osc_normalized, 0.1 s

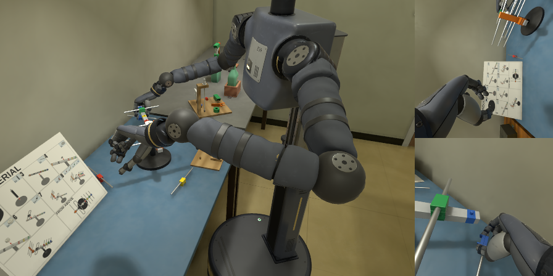R 504 -435 88, 18 21 -96, 95 -29 11, 9, tips 15 31 124, 15 65 125, 6 44 64, -10 42 56, -21 41 51. L 565 252 338, 66 9 -74, -29 94 -15, 27, tips 15 -25 124, 24 -68 125, 6 -68 125, -10 -40 66, -22 -39 60. Camera 493 863 792, -20 -81 -55, -97 24 0

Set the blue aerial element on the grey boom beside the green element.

[-0.069, -0.016, 0.028, -0.100, 0.005, 0.040, 1.00, 0.000, 0.000, 0.000, 0.000, 0.000, 0.000, 0.000, 0.008, -0.006, 0.000, 0.000, 0.000, 0.000, 0.000, 0.000, 0.000, 0.000, 0.000, 0.000, 0.000, 0.000, 0.42, 0.000, 0.000, 0.000, 0.000, 0.000, 0.000, 0.000, 0.000, 0.000, 0.000, 0.000, 0.000, 0.000, 0.000, 0.000]
